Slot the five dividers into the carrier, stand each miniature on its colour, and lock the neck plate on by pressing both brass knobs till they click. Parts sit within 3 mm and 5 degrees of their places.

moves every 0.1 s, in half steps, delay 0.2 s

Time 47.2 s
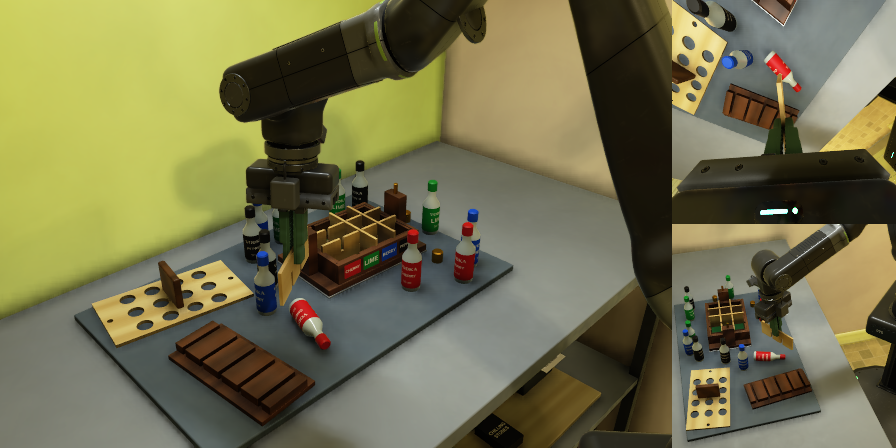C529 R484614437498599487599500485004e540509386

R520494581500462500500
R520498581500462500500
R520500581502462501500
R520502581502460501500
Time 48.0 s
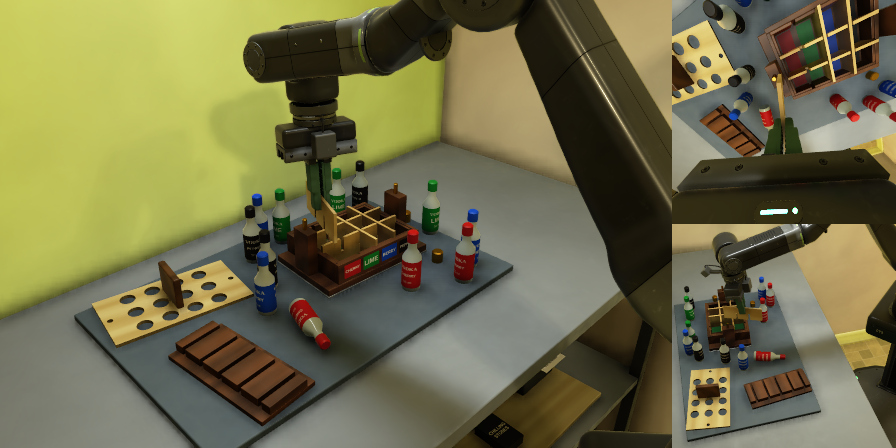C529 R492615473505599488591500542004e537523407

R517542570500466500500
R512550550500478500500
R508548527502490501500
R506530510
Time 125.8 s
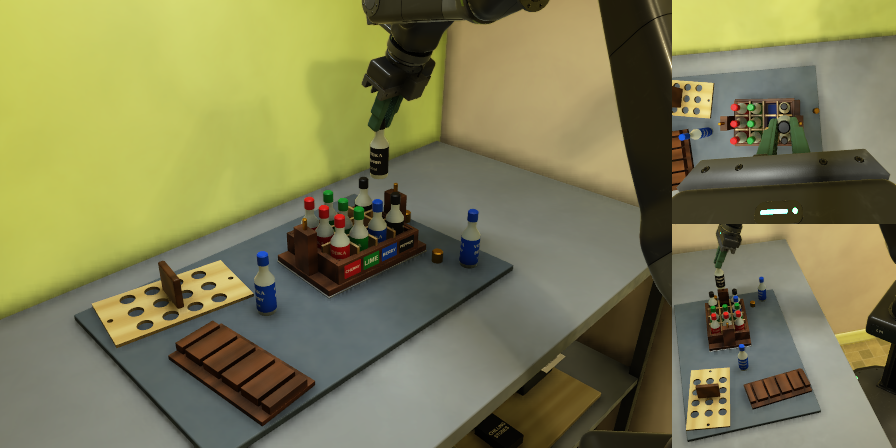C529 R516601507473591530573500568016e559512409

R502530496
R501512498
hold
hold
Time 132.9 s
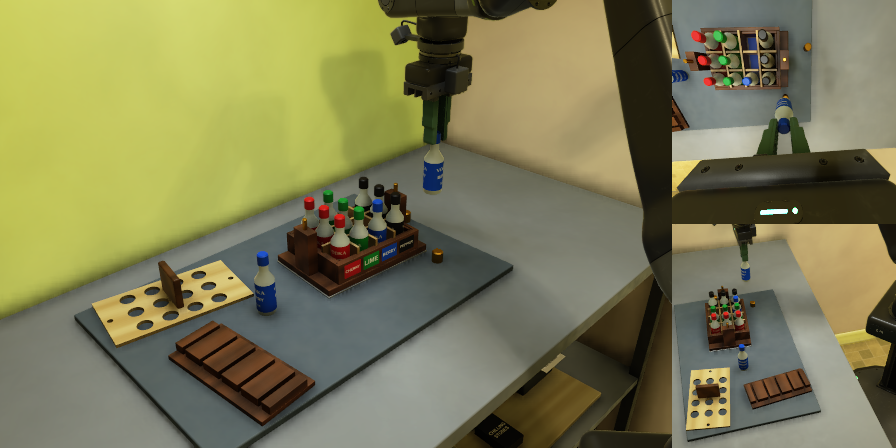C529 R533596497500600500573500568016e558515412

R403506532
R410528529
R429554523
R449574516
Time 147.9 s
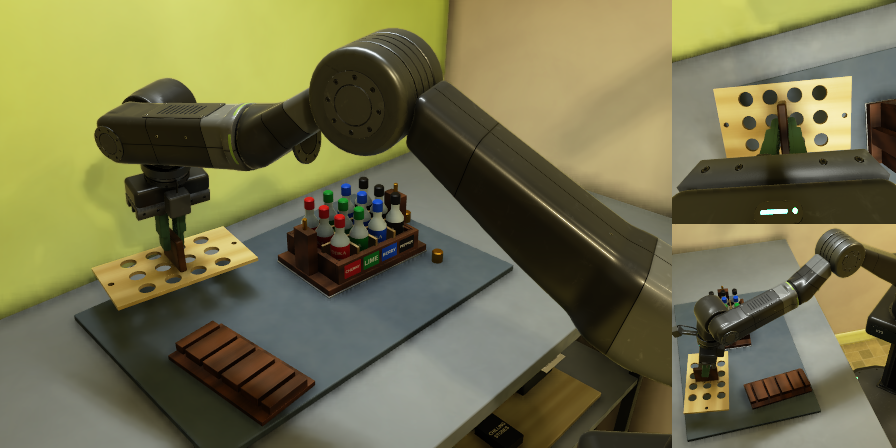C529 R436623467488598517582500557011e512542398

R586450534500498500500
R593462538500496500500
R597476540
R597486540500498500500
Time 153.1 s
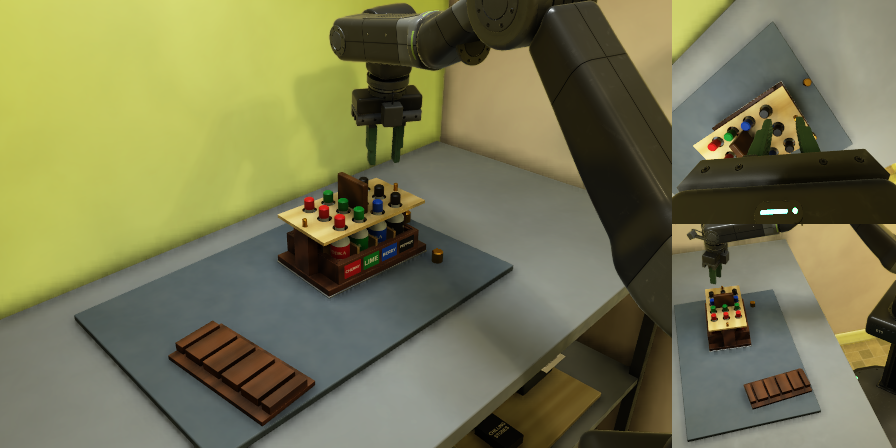C529 R519616516498599510599500516033e549530424

R538538543494536499500
R531548535495534502500
R525560525495534502500
R517568516495532502500
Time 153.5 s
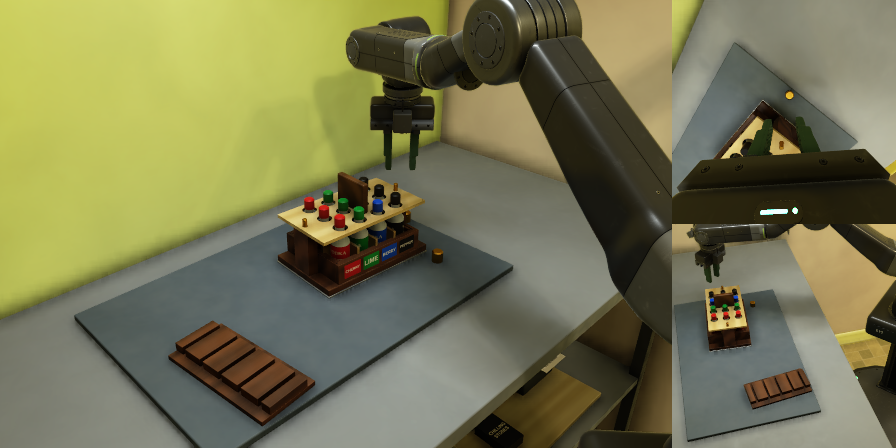C529 R529626527501600504599500486033e551545437

R510570510495530502500
R507564504497522501500
R504552500
R501530498500502500500
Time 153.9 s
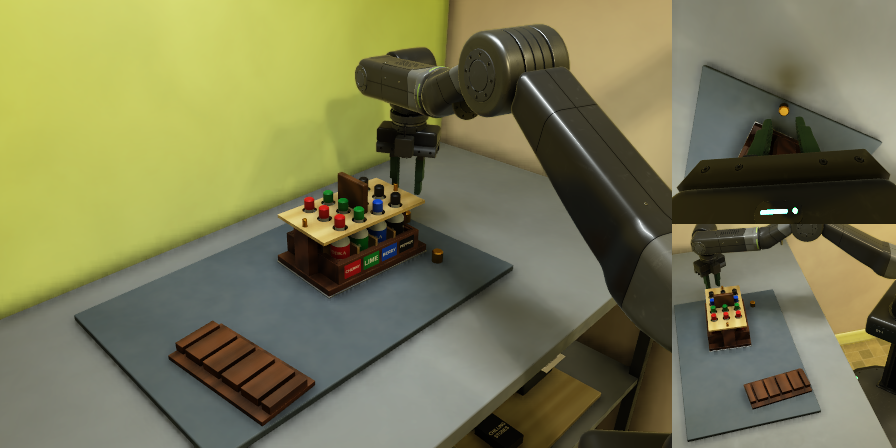C529 R531641530500600500594500465033e551556442

R501512498
hold
R502498496
hold
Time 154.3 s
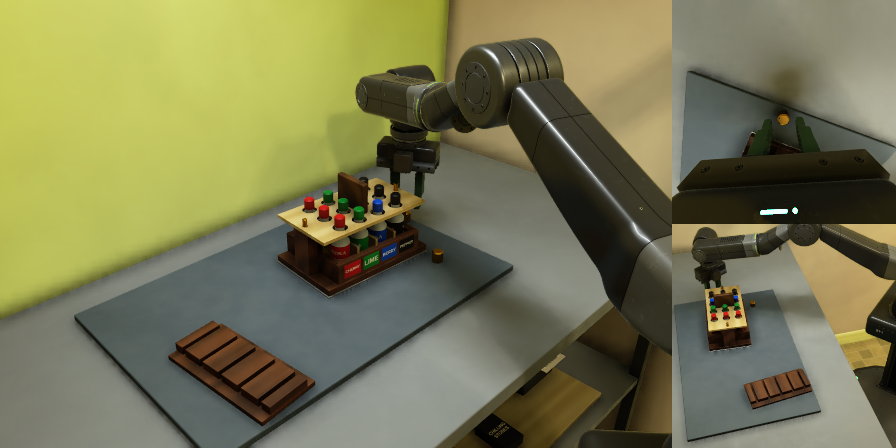C529 R531645530500600500593500464033e551559443

hold
R501520498
R501540498
R501536498
R501514498
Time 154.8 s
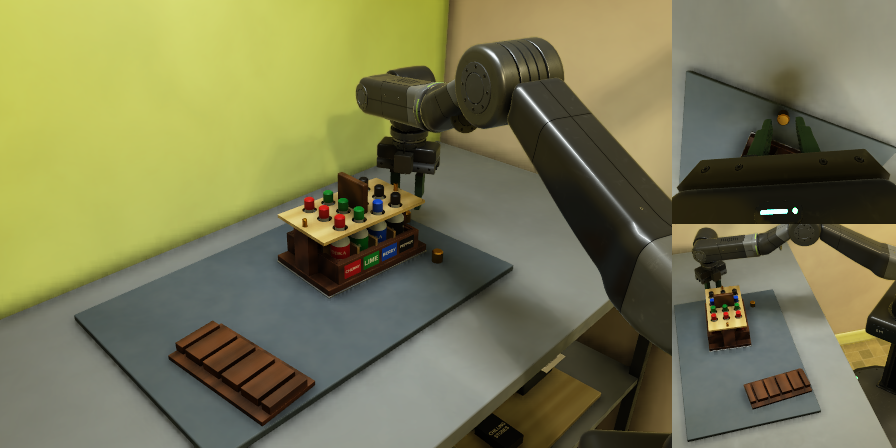C529 R531648530500600500593500465033e551561444

hold
hold
R502498496500500500467
hold
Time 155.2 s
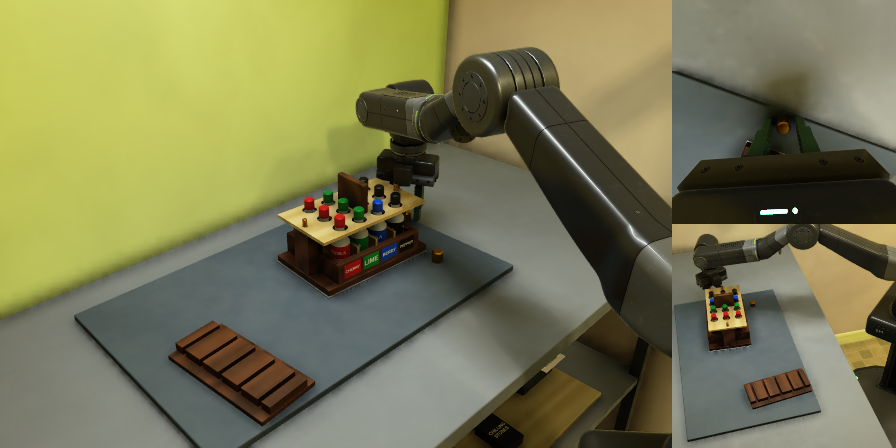C529 R531652530500600500593500465033e551562444

hold
hold
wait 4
R501478498
R501458498
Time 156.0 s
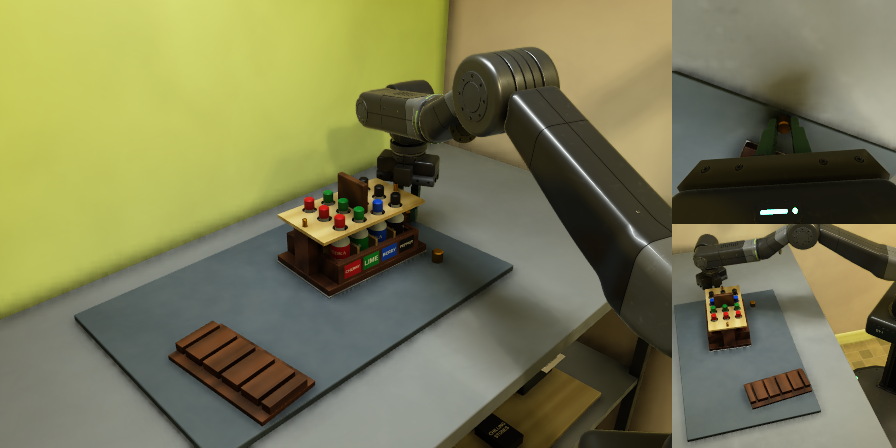C529 R531652530500600500593499465018e551562444

R499430493
R498414487
R494402477
R489406465
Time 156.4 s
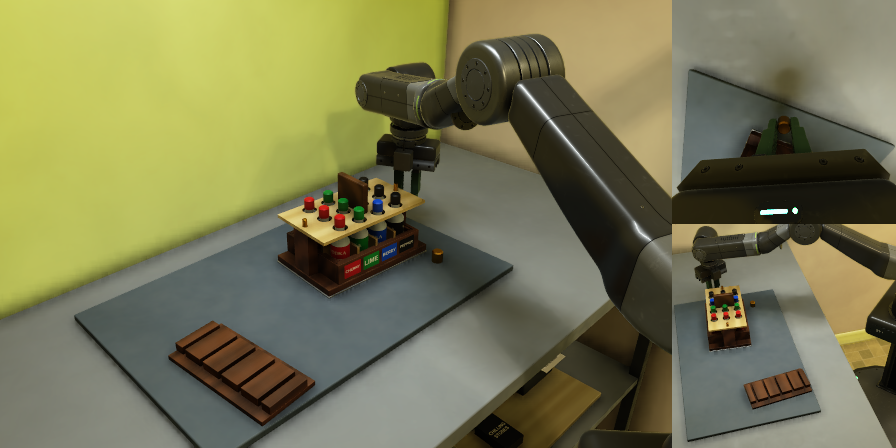C529 R531639529500600500593500465018e551554441

R483416448
R477432438
R477450440
R484468453
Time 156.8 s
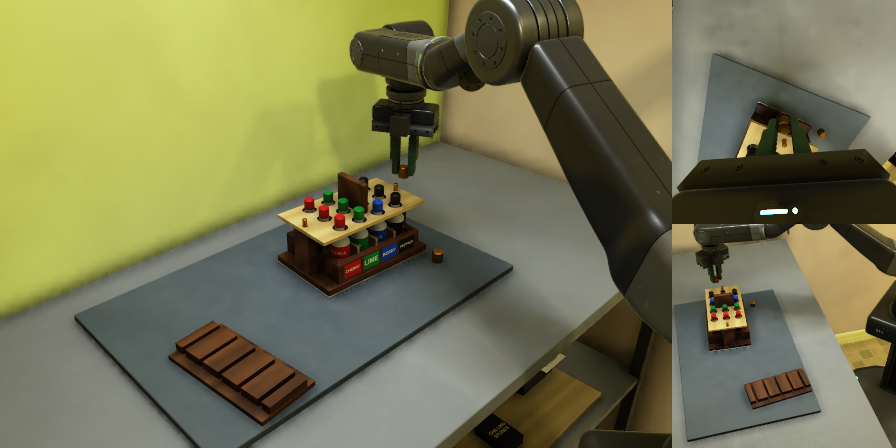C529 R527621519500600500593500464018e551539432

R492486473
R497498489
hold
hold
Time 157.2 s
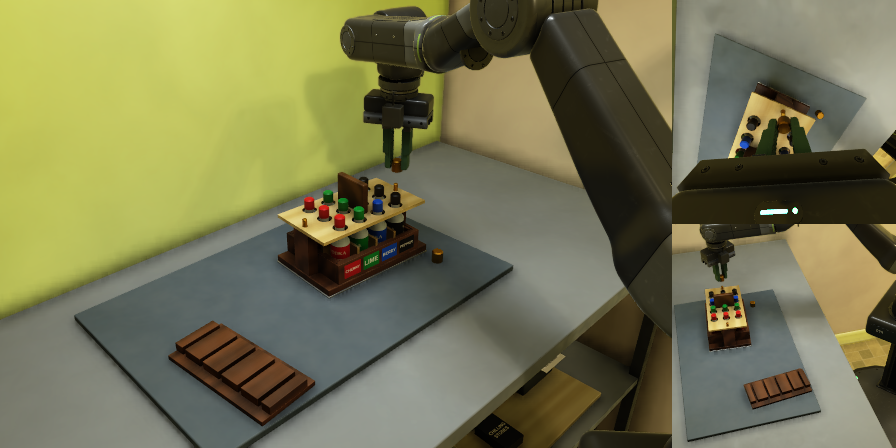C529 R524617513500600500593500464018e551533427

hold
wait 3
R502512496
R502526496
R501528498
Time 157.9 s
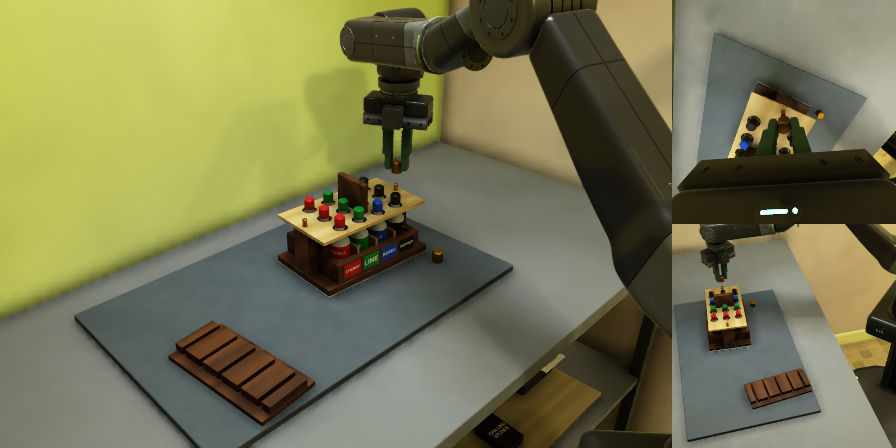C529 R524618513500600500593500465018e551533427

R501520498
R501514498
R502510496
R502510496
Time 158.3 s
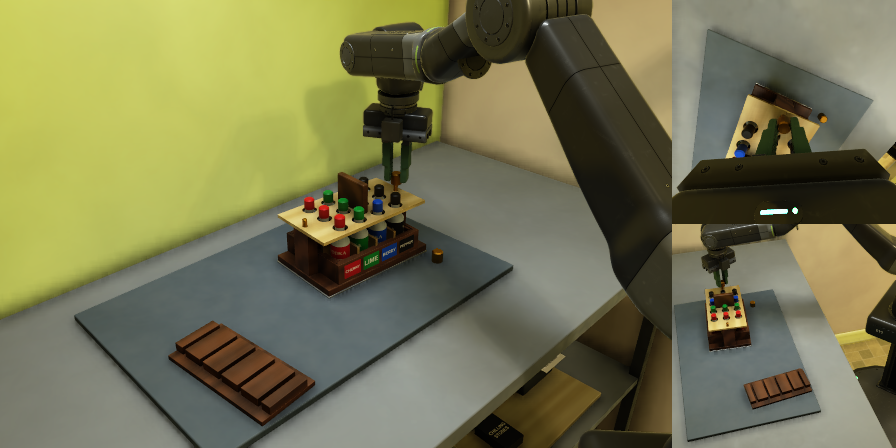C529 R524624513500600500593500465018e550535429

R502506496
hold
hold
R502502496
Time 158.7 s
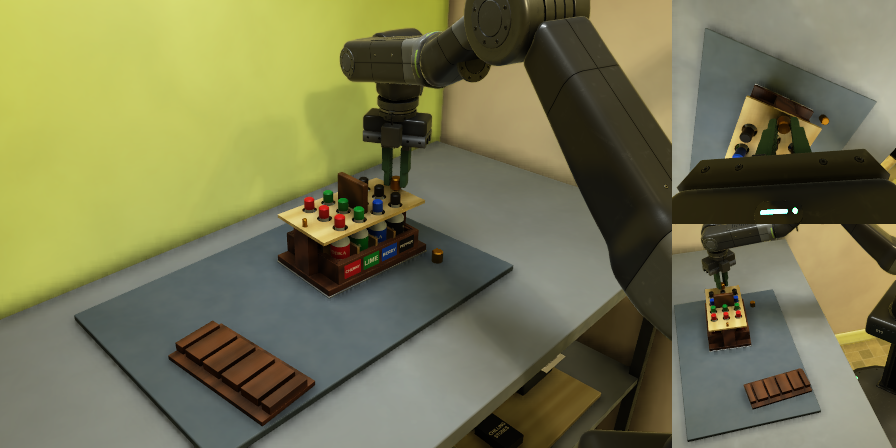C529 R524626513500600500593500465018e550535429

R504508497
R504512497
R502516496
R502524496
R502530496
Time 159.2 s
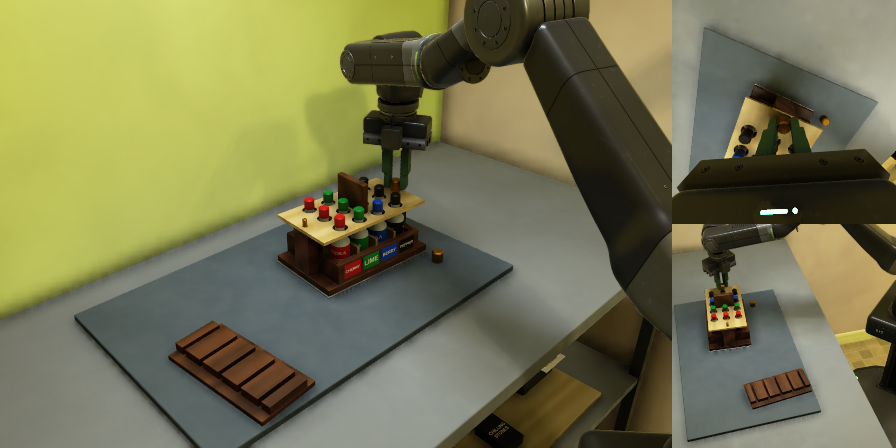C529 R524627513500600500594500465018e550536429

R503534495
R503538495
hold
hold
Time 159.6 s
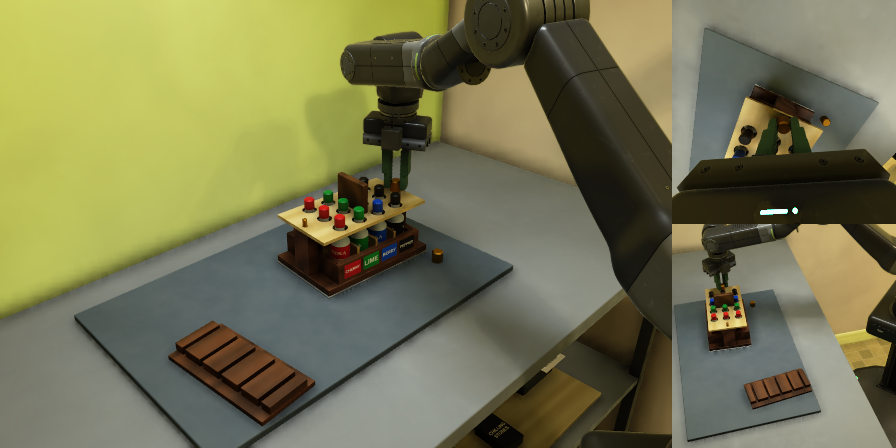C529 R524627513500600501594500465018e550536430

R503520495
R503504495
R503498495
R503492495
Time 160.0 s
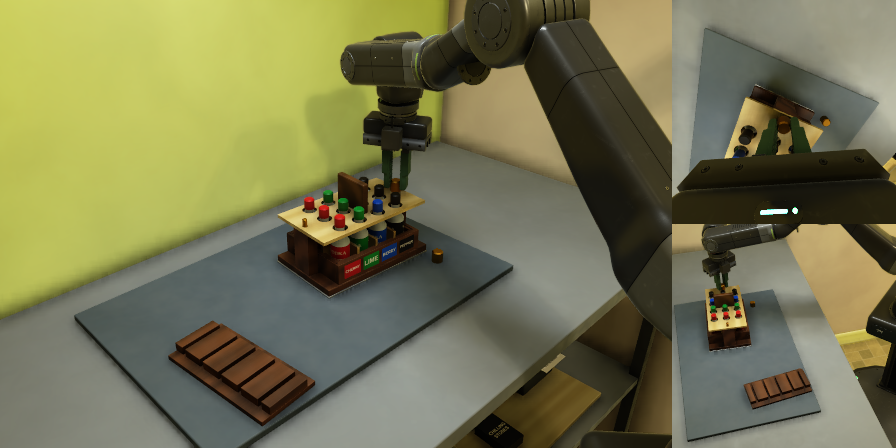C529 R524627513500600501594500465018e550536429

hold
hold
hold
R503494495498500499510
R503498495498500499508
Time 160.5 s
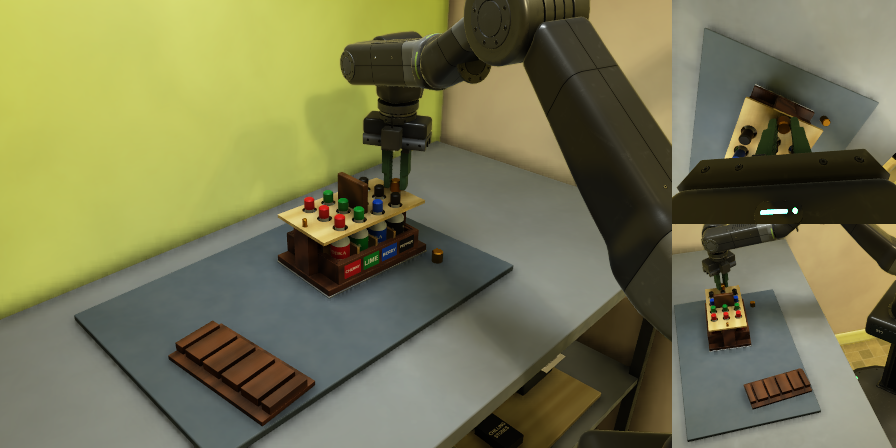C529 R524627513500600501593500465018e550535429

hold
R505494496498500499514
R505478496
R506460494500498500500
R516458483503486499500
R528466469503472499500
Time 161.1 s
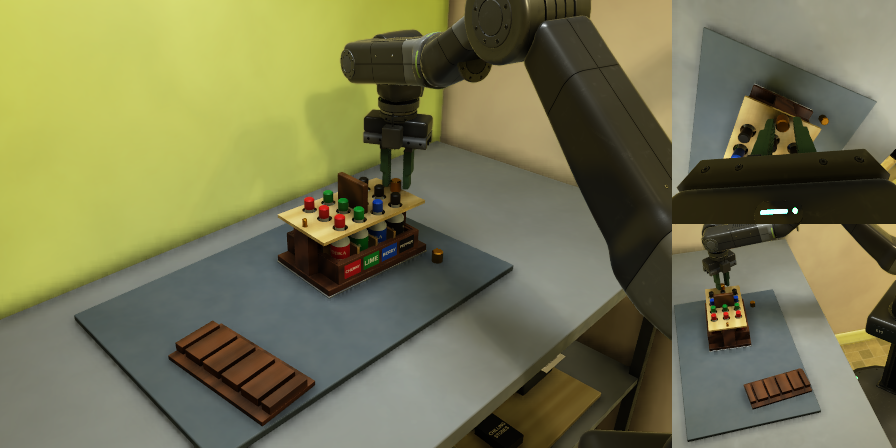C529 R524624512500600500594500465032e550534428

R534480461503466499500
R535492460505464498500
R535502460505462498500
R535506460504460500500
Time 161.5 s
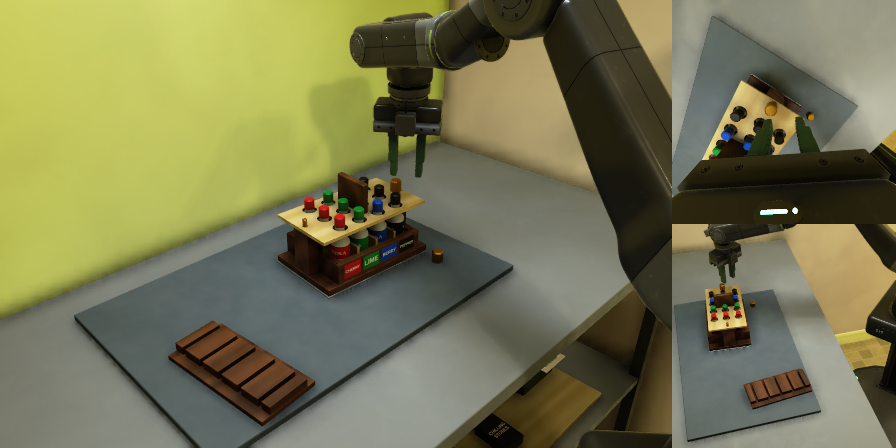C529 R529618507501600502598500481032e554526423

R533516463504462500500
R529524466506462501500
R523532469505462503500
R519540476504462502500
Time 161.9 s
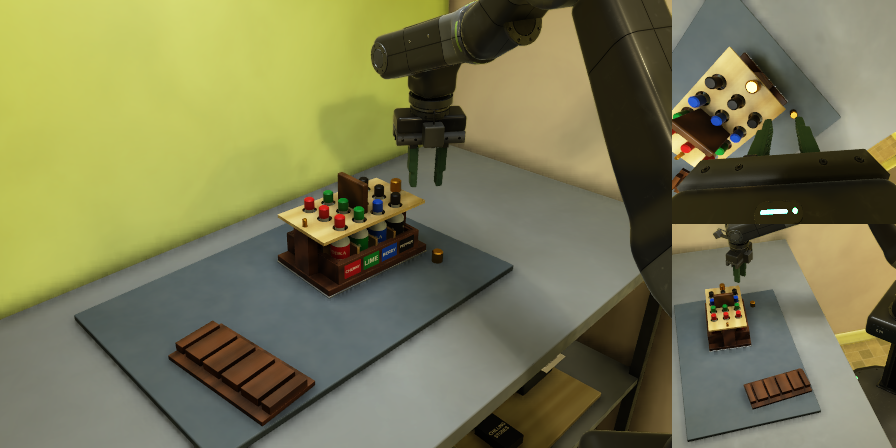C529 R536620499500600506600500510032e558518416

R514546482504462500500
R510548485505462503500
R508548489505462503500
R506550492504464502500
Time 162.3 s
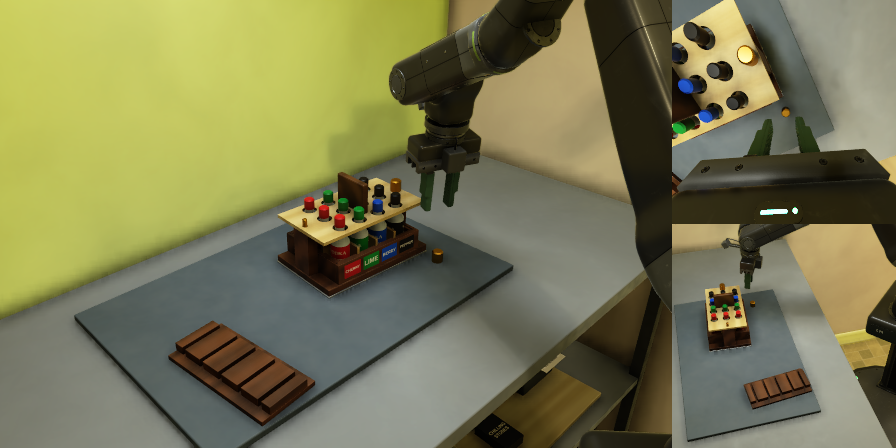C529 R540630494496599510591500541032e560517415

R503552495504472502500
R500550496502482501500
R500532496
R501514498
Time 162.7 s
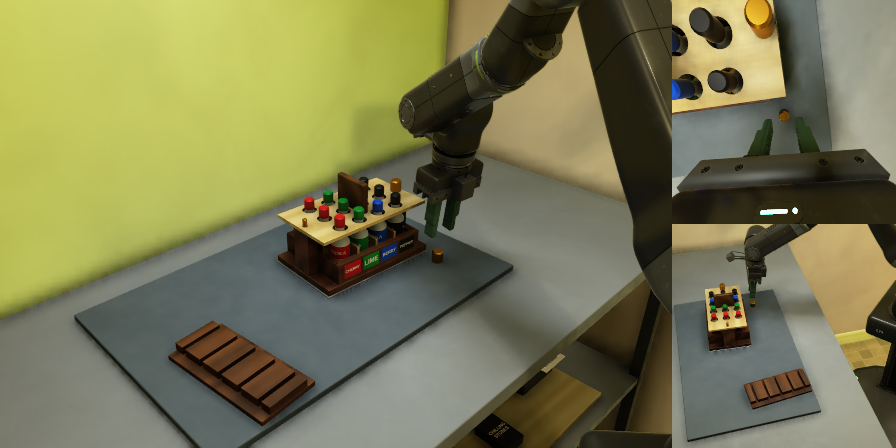C529 R541641492492599511579500562032e559521420

R501502498502500501500
R501498498
hold
hold
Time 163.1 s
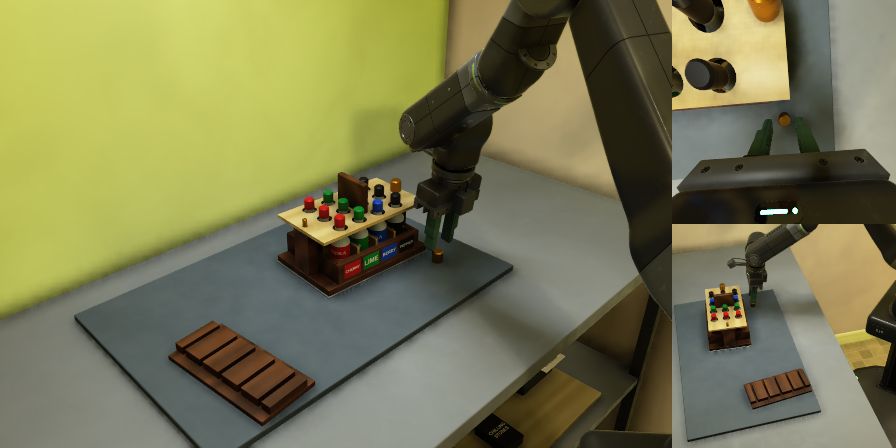C529 R541645492491599511577500563032e559522421

hold
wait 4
R500524500
R500544500
R501536498
